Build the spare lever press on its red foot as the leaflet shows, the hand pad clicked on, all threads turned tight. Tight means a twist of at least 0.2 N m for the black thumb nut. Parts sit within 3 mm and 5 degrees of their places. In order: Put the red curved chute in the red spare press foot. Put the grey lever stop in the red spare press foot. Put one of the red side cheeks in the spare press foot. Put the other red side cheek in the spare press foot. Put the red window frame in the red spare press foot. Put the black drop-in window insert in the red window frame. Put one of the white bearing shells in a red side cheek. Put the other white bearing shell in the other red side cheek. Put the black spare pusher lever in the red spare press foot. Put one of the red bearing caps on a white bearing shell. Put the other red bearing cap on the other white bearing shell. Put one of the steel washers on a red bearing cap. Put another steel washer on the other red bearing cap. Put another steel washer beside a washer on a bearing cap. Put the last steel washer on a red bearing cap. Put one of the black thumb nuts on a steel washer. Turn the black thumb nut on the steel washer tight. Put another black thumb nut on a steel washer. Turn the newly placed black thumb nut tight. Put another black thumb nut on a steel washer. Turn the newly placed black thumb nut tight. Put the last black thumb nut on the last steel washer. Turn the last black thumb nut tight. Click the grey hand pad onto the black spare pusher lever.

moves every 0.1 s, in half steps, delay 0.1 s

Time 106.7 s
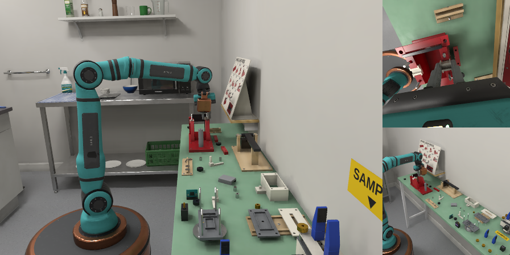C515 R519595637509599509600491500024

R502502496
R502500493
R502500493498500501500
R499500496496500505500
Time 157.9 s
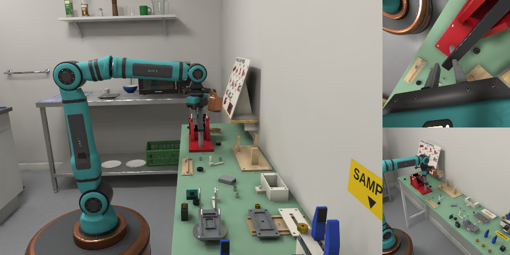C515 R505590585500600502556499583031

R453550365497414500500
R458560379497424500500
R467572407497442500500
R477576437497460500500
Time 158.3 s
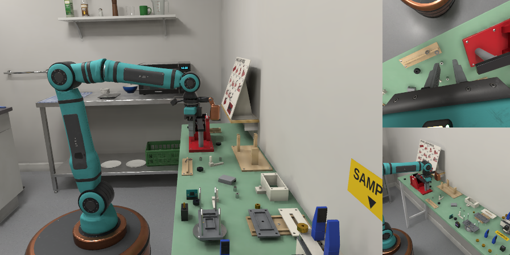C515 R498599563500600501510499600031

R486570465499478498500
R492556483499488498500
R495536494
R498520497
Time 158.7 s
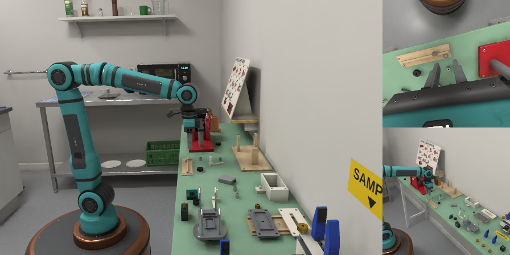C515 R496608559500600501500499600031

hold
hold
R498500501
hold
hold
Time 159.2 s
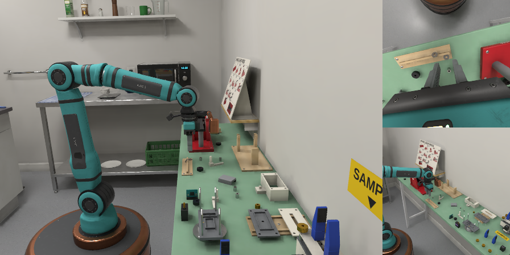C515 R496610559500600500499500600031

hold
hold
R500498503
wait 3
R498510501
R498524501
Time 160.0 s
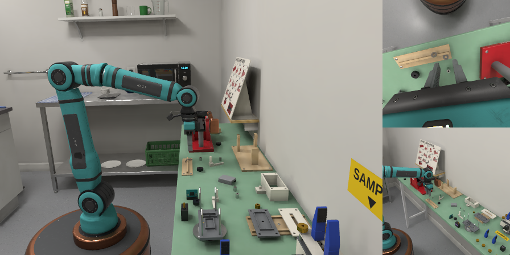C515 R496610559500600500499500600031

R498544501
R497558500
R497558500
R497546500
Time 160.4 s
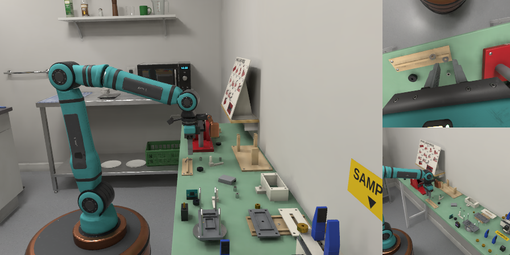C515 R496617559500600500499500600031

R498528501
hold
hold
hold
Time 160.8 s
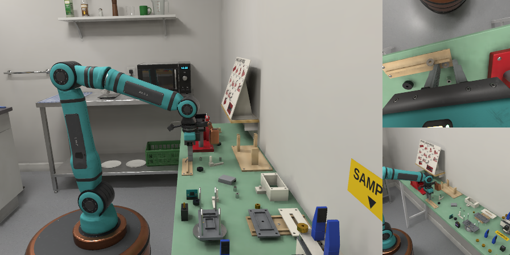C515 R496622559500600500499500600031

R497500500500500500469
hold
hold
hold
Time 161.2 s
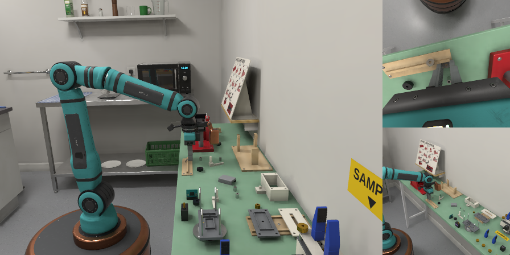C515 R496622559500600500499500600017

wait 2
R498496501
R498492501
R500480503500502500500
R499466506500504500500
R500444520500512500500
R499426538500520500500
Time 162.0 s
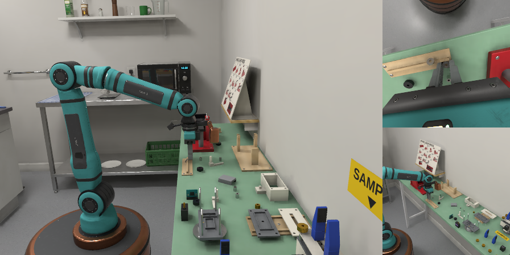C515 R496619559500600500500500600017

R499414568500536500500
R501408597500550500500
R503414626500566500500
R503418646502576499500
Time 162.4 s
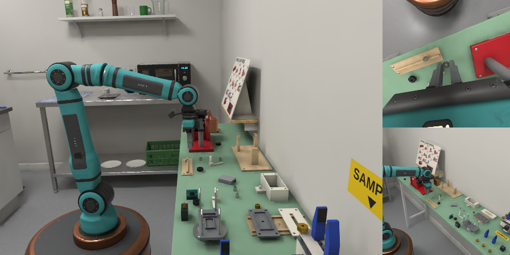C515 R497606570500600500520500598017

R503426656502584499500
R502430662503586500500
R503434666503588500500
R503434669503588500500
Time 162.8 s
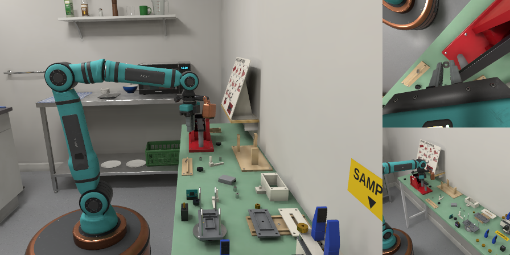C515 R497596591500600499556500583017

R503436669503588500500
R502440667503588500500
R502448662503586500500
R502462654503582500500
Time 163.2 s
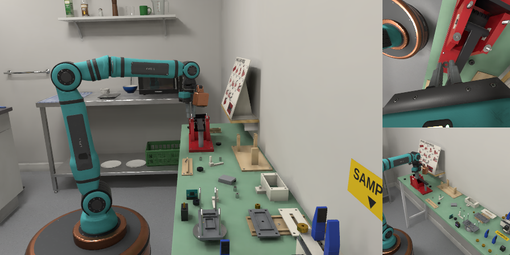C515 R498585620501600499590500543017

R502486632503570500500
R502510604501556502500
R501526570501536502500
R500532540501522502500
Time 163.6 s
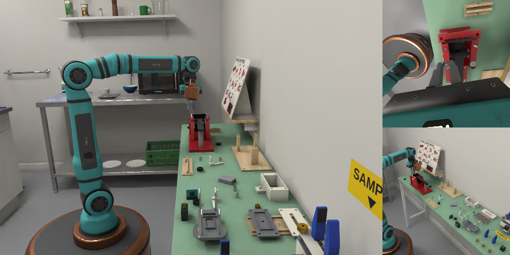C515 R499583638500600499600500510017

R499526518
R498516507
R497508502502502499500
hold
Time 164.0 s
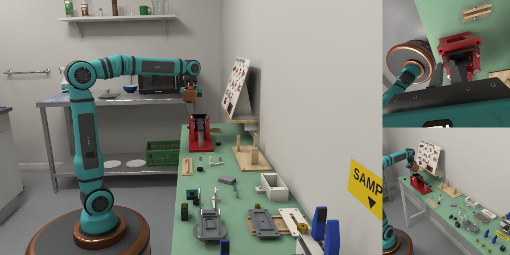C515 R499587644500600500600500500017

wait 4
R498496497
hold
hold
R498500497
R498506497503500500500
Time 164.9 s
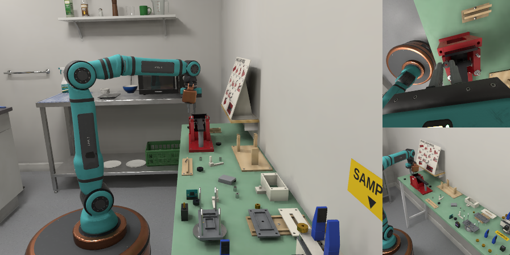C515 R499588644500600500600500500017

R498510497
R498514497
R498516497502500499500
R498518497
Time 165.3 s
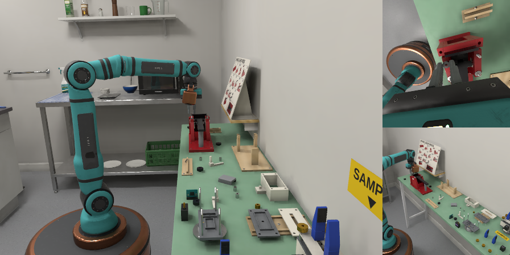C515 R499590643500600501600500500017

R498516497
R499514498
hold
hold
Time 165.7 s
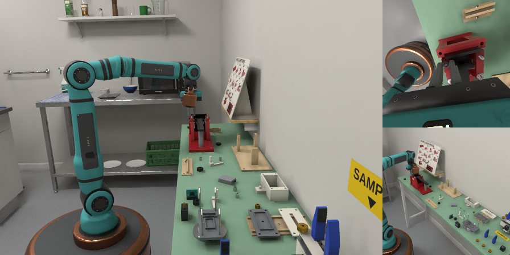C515 R499592643500600502600500500017

hold
hold
R496500498500500500510
R496500498500500500508
hold
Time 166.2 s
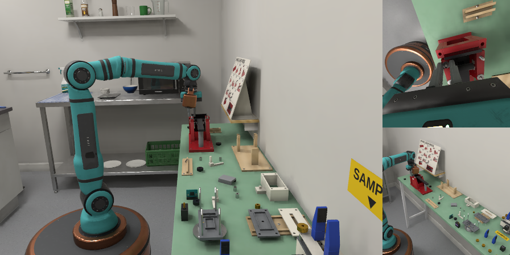C515 R499593643500600502600500500027

hold
R499496498
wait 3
R497494500500500500506
R498492497
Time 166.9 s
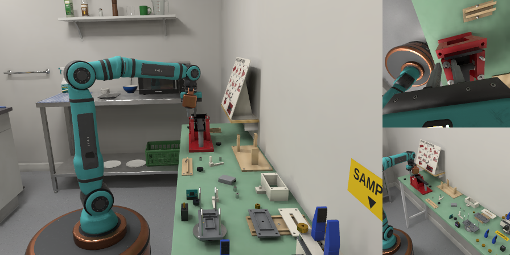C515 R499593643500600501600500500025

R497482492502498499500
R496472485500494497500
R495464464500482493500
R493460438499470488500
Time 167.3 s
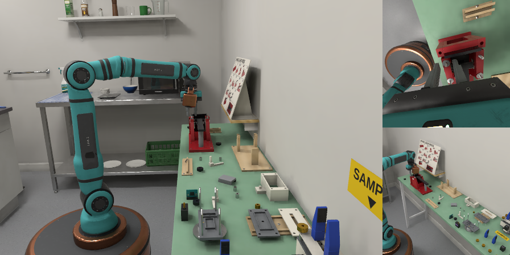C515 R499591642501600502600499502031

R490470402497454480500
R489482373493440475500
R486498347490428470500
R487510334486420468500
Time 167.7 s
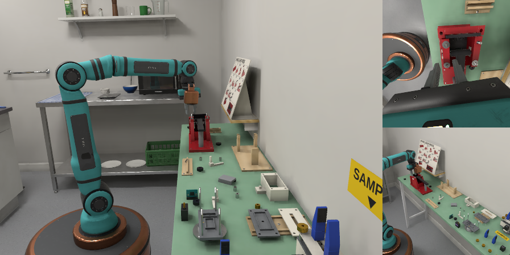C515 R498587627510599502596490526031

R485518325482418466500
R484522324478418464500
R482522325473420465500
R485524328471422465500
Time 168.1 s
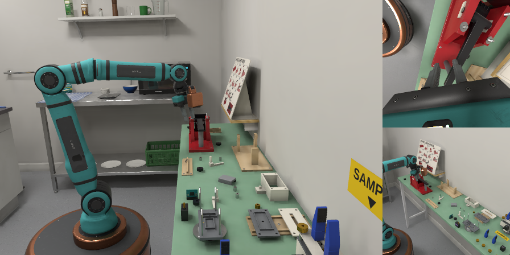C515 R496590601527596502572479566031

R484524334467426467500
R486524340466430468500
R485530345464434469500
R486536350463438471500
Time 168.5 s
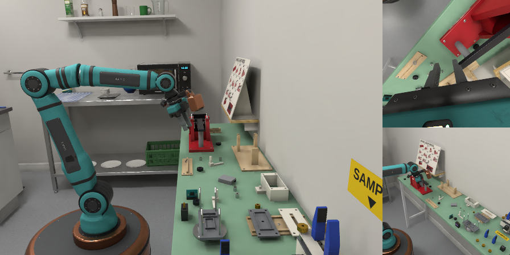C515 R494594575542591502536481591031

R487546367465446474500
R489556390470456477500
R492560420477468483500
R494556449484480489500
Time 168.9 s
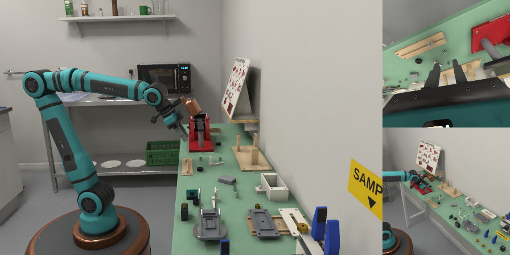C515 R493600557553585501508493599031

R495544471
R498530487
hold
hold
